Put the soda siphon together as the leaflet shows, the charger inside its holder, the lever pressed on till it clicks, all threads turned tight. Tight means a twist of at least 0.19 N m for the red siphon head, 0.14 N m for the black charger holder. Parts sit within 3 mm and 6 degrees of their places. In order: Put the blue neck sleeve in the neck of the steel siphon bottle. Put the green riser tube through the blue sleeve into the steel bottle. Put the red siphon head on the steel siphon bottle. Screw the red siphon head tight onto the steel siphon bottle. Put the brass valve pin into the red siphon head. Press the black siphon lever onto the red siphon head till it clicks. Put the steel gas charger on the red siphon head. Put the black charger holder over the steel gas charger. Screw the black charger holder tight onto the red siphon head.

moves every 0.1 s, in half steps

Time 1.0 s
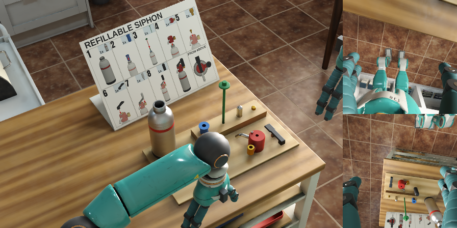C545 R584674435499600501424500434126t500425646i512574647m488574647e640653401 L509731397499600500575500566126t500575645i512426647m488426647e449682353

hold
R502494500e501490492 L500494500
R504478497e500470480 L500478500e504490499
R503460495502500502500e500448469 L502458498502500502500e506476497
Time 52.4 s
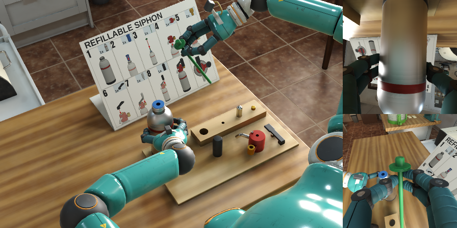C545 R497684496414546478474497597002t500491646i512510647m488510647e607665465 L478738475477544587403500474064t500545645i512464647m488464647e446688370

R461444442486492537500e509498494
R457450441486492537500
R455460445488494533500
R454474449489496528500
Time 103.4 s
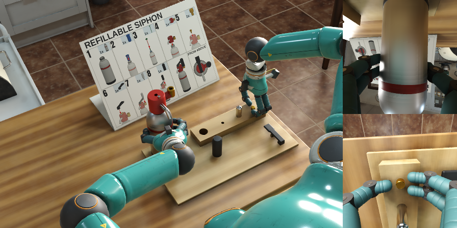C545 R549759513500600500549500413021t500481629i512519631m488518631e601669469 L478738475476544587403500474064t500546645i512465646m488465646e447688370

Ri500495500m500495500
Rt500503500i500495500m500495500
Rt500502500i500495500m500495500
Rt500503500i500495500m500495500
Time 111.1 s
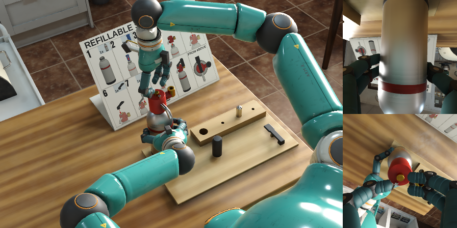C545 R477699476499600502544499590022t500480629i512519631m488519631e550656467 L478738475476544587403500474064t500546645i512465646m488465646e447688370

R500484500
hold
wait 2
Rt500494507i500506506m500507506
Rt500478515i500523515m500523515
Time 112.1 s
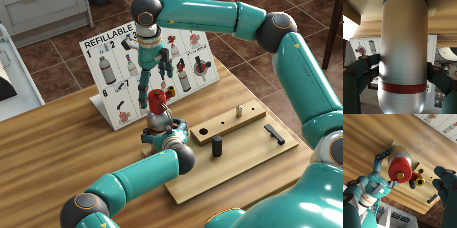C545 R477698476499600502544499590119t500432648i512568648m488568648e550655467 L478738475476544587403500474064t500546645i512465646m488465646e447688370

Rt500493498
hold
R500498500500504500500t500504500i500496500m500497500
R504486499500520500500t500513500i500488500m500489500
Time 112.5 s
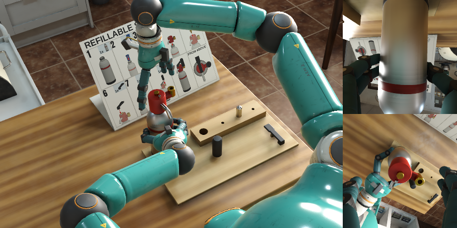C545 R477698476500600502546499589125t500428646i512571647m488571647e550655467 L478738475476544587403500474064t500546645i512465646m488465646e447688370

R512472500500540500500m500489500
R535468504500566500500t500510499i500490499m500490499e530474498
R558474506500588500500t500507499i500489499m500490499
R581488507500598500500t500505500i500489500m500489500
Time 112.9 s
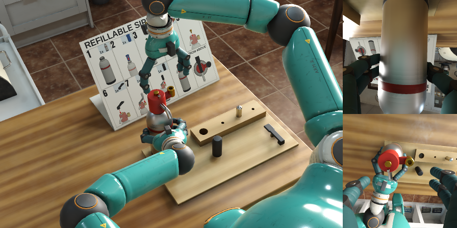C545 R486692476500600502585499553097t500442645i512555646m488556647e556650467 L478738475476544587403500474064t500546645i512465646m488464646e447688370

R595508509500598500500t500505500i500488500m500488500
R603522509500600500500t500506500i500487500m500488500
R603534507500600500500t500508500i500488500m500488500
R599542506500600500500t500508500i500488500m500488500
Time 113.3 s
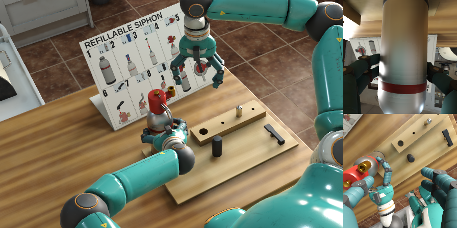C545 R508697478500600501598500482075t500449645i512541646m488542647e578651469 L478738475477544587403500474064t500546645i512465646m488464646e447688370

R597548507500600500500t500509500i500488500m500488500
R593552509500600500500t500509500i500488500m500488500e592514483
R591556510498600500500t500509500i500488500m500488500e588514480
R589560508498600500500t500511500i500495500m500495500e585516474
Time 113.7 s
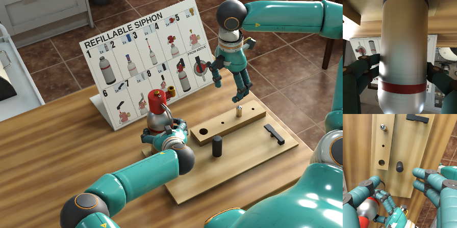C545 R528709479500600500559500420051t500460645i512527647m488528647e599654466 L478738475477544587403500474064t500546645i512465646m488464646e447688370

R589564506500600500500t500512500i500495500m500495500
R584566505500600500500t500512500m500496500
R583568507500600500500t500501500i500498500m500497500
R578572506500598498500t500503499i500496499m500495499
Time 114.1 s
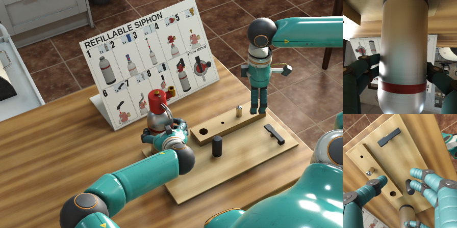C545 R547724481500600500489500401038t500469646i512524647m488524647e616659459 L478738475477544587403500474064t500546645i512465646m488464646e446688370

R576576506500600498500t500501500i500499500m500499500
R572578505502600500500t500506499i500498499m500498499
R568580504502596500500i500498500m500498500
R556580504500582500500t500499500i500501500m500501500
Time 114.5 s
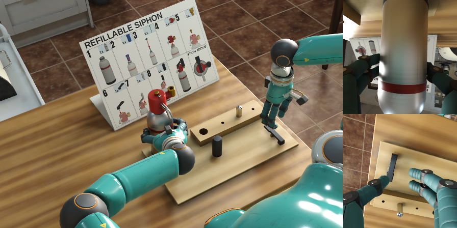C545 R562741481500600500426500432031t500474645i512522646m488522646e625660451 L478738475477544587403500474064t500546645i512465646m488464646e446688370

R539576503500564500500t500502500i500499500m500499500
R521560502500538500500t500501501i500502501m500502501
R506542501
R502522500m500502500
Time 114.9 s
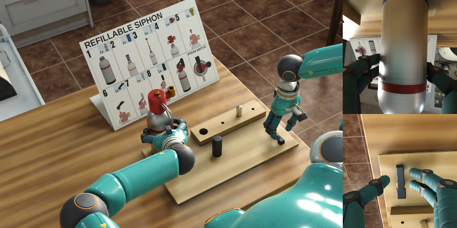C545 R566753482500600500413500451032t500475645i512523647m488523647e625661452 L478738475476544587403500474064t500546645i512465646m488464646e446688370

R500506500502500500500i500501500m500501500
hold
R500498500500500500500
hold
R498502498
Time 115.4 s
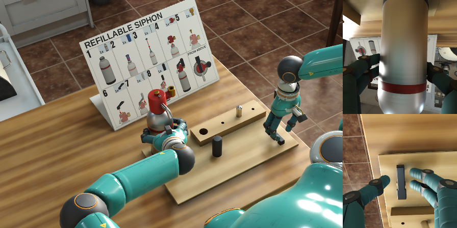C545 R566753482500600500413500451032t500475646i512524647m488524647e625661452 L478738475476544587403500474064t500546645i512465646m488464646e446688370

R498512498
R499524496
R500530498
R500528498
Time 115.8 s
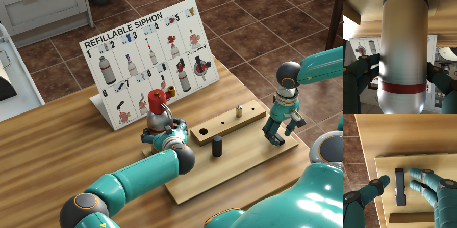C545 R566758481500600500413500451032t500475646i512524647m488524647e624661453 L478738475476544587403500474064t500546645i512465646m488464646e446688370

R500518500
R500506500
hold
Rt500504500i500496500m500495500
Rt500505500i500495500
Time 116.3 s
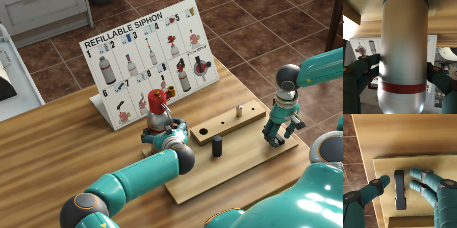C545 R566760481500600500413500451031t500476646i512523647m488523647e623661454 L478738475476544587403500474064t500546645i512465646m488464646e446688370

Rt500505500i500495500m500494500
Rt500505500i500495500m500494500
Rt500505500i500495500m500495500
Rt500505500i500495500m500494500
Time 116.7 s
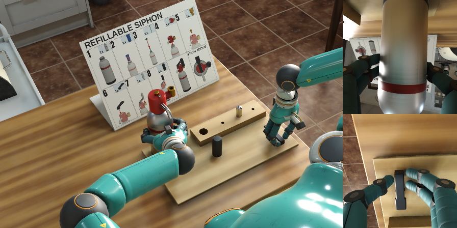C545 R566760481500600500413500451017t500482646i512517647m488516647e623661454 L478738475476544587403500474064t500546645i512465646m488464646e446688370

Rt500505500i500495500m500494500
Rt500501500i500495500m500494500
Rt500505498i500497498m500496498
Rt500513494i500491496m500491495
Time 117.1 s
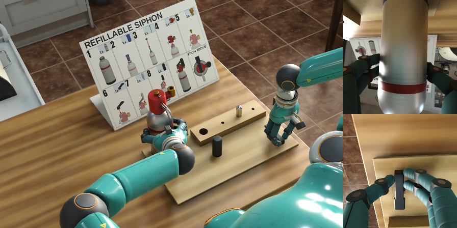C545 R566760481500600500413500451013t500483646i512514647m488513647e623661454 L478738475476544587403500474064t500546645i512465646m488464646e446688370

Rt500521490i500486494m500486493
Rt500522489i500485493m500484493
hold
R500494500t500520490i500484493
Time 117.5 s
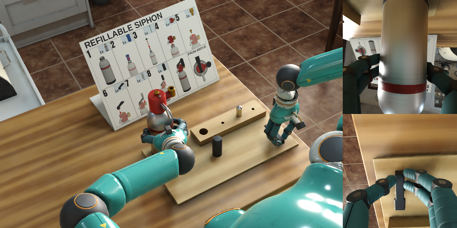C545 R566760481500600500413500451010t500486645i512514646m488513646e623661454 L478738475476544587403500474064t500546645i512465646m488464646e446688370

R500488500
R500484500
R500482500
R500478500
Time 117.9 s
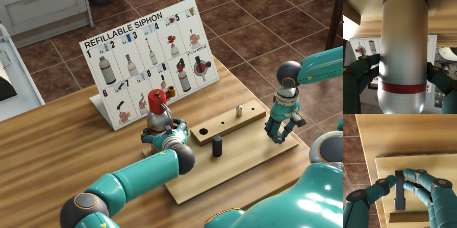C545 R566757481500600500413500451010t500486645i512514646m488513646e624661453 L478738475476544587403500474064t500546645i512465646m488464646e446688370

R500478500
R500484500
hold
hold
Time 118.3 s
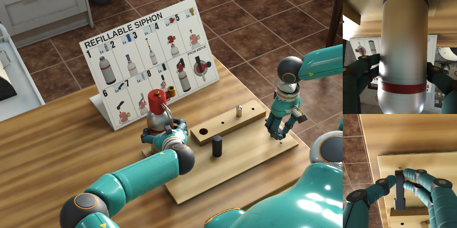C545 R566753481500600500413500451010t500486645i512514646m488513646e625660452 L478738475476544587403500474064t500546645i512465646m488464646e446688370

hold
R494486499
R486470499
R467456496500498500500
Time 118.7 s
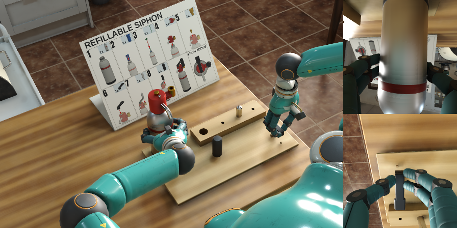C545 R564749481500600500413500451010t500486645i512514646m488513646e625660452 L478738475476544587403500474064t500546645i512465646m488464646e446688370

R448446495500496500500
R430438493498496500500
R419434493500496500500
R415434493500496500500
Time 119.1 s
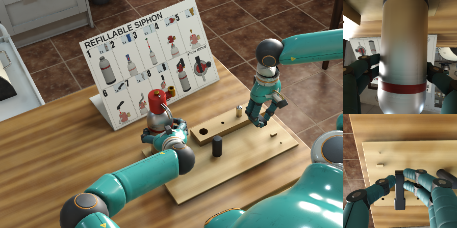C545 R548735480500600500414500448010t500486645i512514646m488513646e619660457 L478738475476544587403500474064t500546645i512465646m488464646e446688370

R415436493e441488533
R415436491498496502500
R413434492500496502500
R415440491500496500500
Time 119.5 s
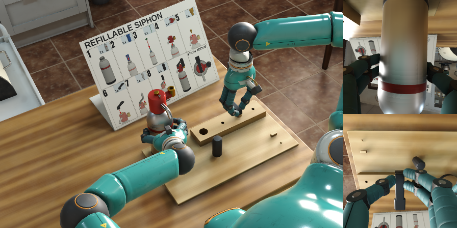C545 R530722478499600499416499446010t500486645i512514646m488513646e605657464 L478738475476544587403500474064t500546645i512465646m488464646e447688370

R415438491500496500500
R413436492500496502500
R413436492500496502500
R413436492
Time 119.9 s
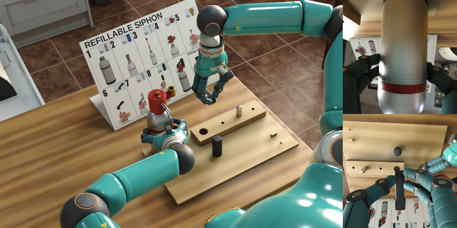C545 R511708477498600499417498444010t500486645i512514646m488513646e588653468 L478738475476544587403500474064t500546645i512465646m488464646e447688370

R415438491500496500500
R413438492
R413440492500496502500
R415446491e412476484
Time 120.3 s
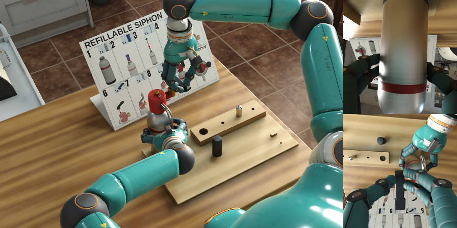C545 R492695475498600498419497442010t500486645i512514646m488513646e569649468 L478738475476544587403500474064t500546645i512465646m488464646e447688370

R419456493500496502500e421476478
R432476494500496502500e432488482
R450500495
R471518497
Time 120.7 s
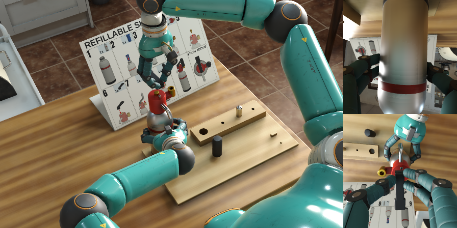C545 R479691474498600498420497440010t500486645i512514646m488513646e554646464 L478739475477544587403500474064t500546645i512465646m488464646e446688370

R488526500
R498520500
hold
hold
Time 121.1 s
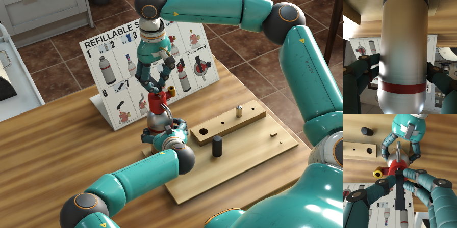C545 R478694474497600498420497440010t500486645i512514646m488513646e553648465 L478738475476544587403500474064t500546645i512465646m488464646e446688370

R502512500
R502522500
R502522500
R500516500
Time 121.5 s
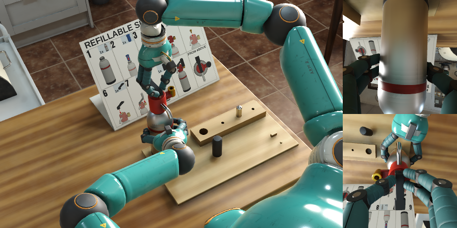C545 R479698474497600498420497440010t500486645i512514646m488513646e553649466 L478738475476544587403500474064t500546645i512465646m488464646e446688370

R500512500
R500510500
hold
hold
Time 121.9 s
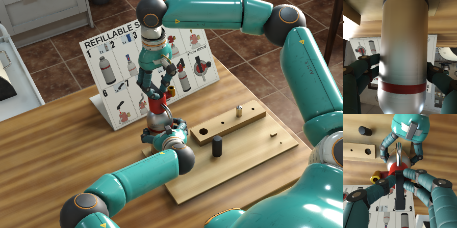C545 R479700474497600498420497440010t500486645i512514646m488513646e553650466 L478738475476544587403500474064t500546645i512465646m488464646e446688370

hold
R502504498502500502500t500529483i500477489m500476488
R502508498503500504500t500536476i500471484m500470483
R500510500503500504500i500470484
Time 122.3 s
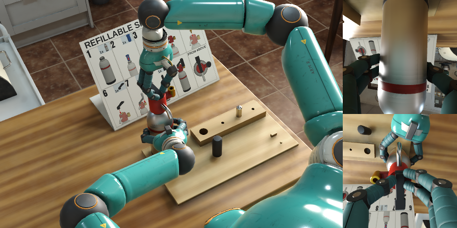C545 R479700473495600500420496440009t500487644i512513646m488513646e555650466 L478738475476544587403500474064t500546645i512464646m488464646e446688370

R500512500m500469483
R500516500502500500500
R500518500502500500500
R500522500502500500500
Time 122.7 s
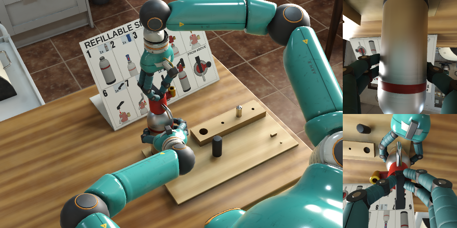C545 R479701473494600501420496440009t500487644i512514646m488513646e556650466 L478739475476544587403500474064t500546645i512464646m488464646e447688370

R500524502502500500500
R500528502
R498530502502500500500
R498530502
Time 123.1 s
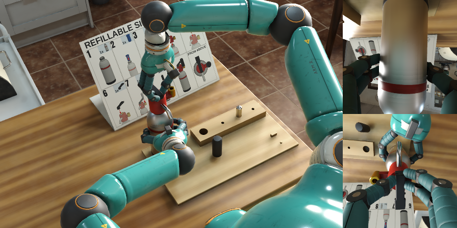C545 R479701473493600503420496440009t500487644i512514646m488513646e556650467 L478739475476544587403500474064t500546645i512465646m488464646e447688370

hold
hold
R498522502497500496500
R498516502497500494500
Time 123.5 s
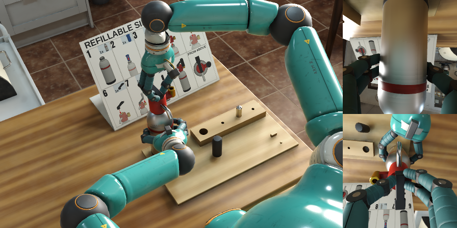C545 R479701473493600502420496440009t500487644i512514646m488513646e556650467 L478739475477544587403500474064t500546645i512465646m488464646e446688370

R499510504495500495500
R498504502495500493500
R498498502495500495500
R498492502497500496500
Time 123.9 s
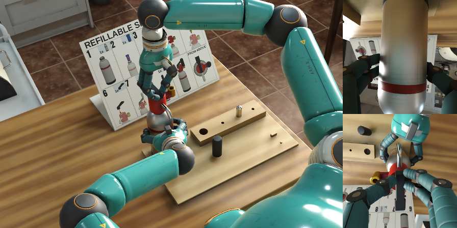C545 R479700474497600498420496440009t500487644i512514646m488513646e554650466 L478739475477544587403500474064t500546645i512465646m488464646e446688370

R498492500
hold
hold
hold
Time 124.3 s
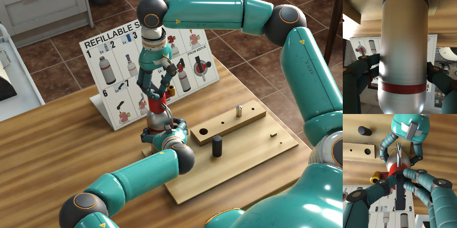C545 R479700473497600498420496440009t500487644i512514646m488513646e554650466 L478738475477544587403500474064t500546645i512464646m488464646e446688370

Rt500528484i500476489m500476489
Rt500510496i500491497m500491497
Rt500499500i500501500m500501500
Rt500498500i500502500m500502500
Rt500498499i500503499m500503499
Rt500497499i500504499m500503499
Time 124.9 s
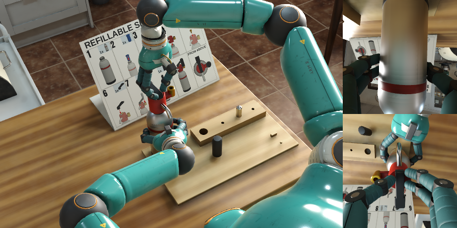C545 R478699473497600498420496440014t500484644i512516647m488515647e554650466 L478738475476544587403500474064t500546645i512465646m488464646e446688370

Rt500494500i500505500m500506500
Rt500495501
hold
Rt500498501
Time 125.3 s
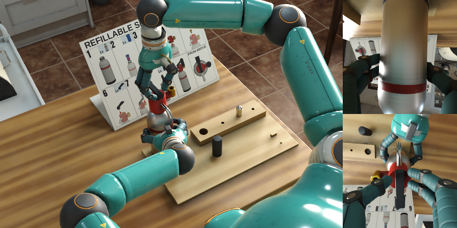C545 R479699474497600498420497440025t500479645i512521646m488521647e554650466 L478738475476544587403500474064t500546645i512464646m488464646e446688370

R500498500m500501500
R500484500
R502468502t500497500i500503500m500503500
R509464506500498500500
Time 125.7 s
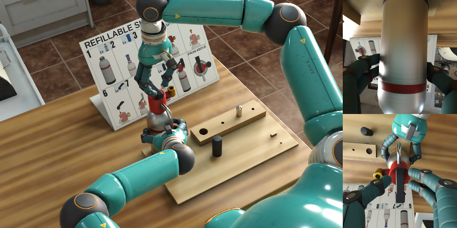C545 R479695474497600498420496440029t500477645i512522646m488522647e553648465 L478738475476544587403500474064t500546645i512464646m488464646e446688370

R523468512500492500500
R543488525500484500500
R564512537500478498500
R580536546500474498500
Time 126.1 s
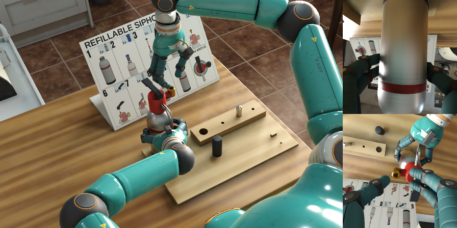C545 R490694480498600498429497430031t500475645i512524646m488524647e561648467 L478738475477544587403500474064t500546645i512465646m488464646e446688370

R586546547500472500500
R586554547502472498500
R584558548502472498500e574522507
R582562546500472498500e571518501
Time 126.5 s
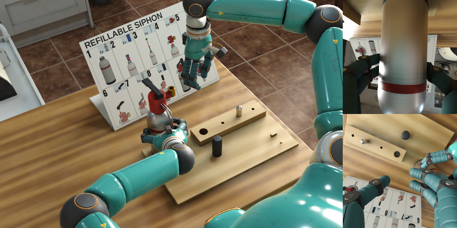C545 R508706490499600499445498416031t500475645i512524646m488524647e578654470 L478738475477544587403500474064t500546645i512464646m488464646e446688370

R582564546500472500500
R579566544500470500500
R577568543502472500500
R575572541502472500500
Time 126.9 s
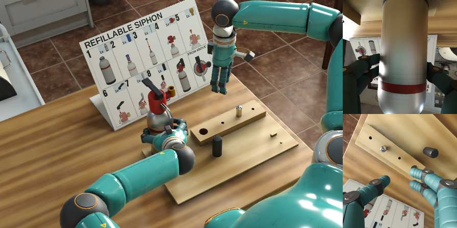C545 R526721499499600499464499407031t500475645i512524646m488524647e592659469 L478738475477544587403500474064t500546645i512464646m488464646e446688370

R570576538500472500500
R557576532500476500500
R541572525502482500500
R523560512502488500500
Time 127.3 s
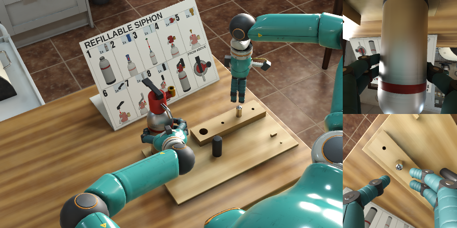C545 R537736506500600500479500402031t500475645i512524646m488524647e599663468 L478738475477544587403500474064t500546645i512464646m488464646e446688370

R509544502
R500524500
hold
hold
hold
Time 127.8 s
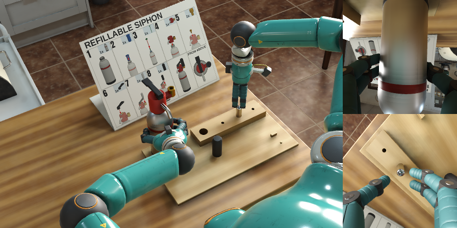C545 R537741506500600500481500402031t500475645i512524646m488524647e599664469 L478738475476544587403500474064t500546645i512464646m488464646e446688370

R498512500
R496526503
R498534502
R500536500
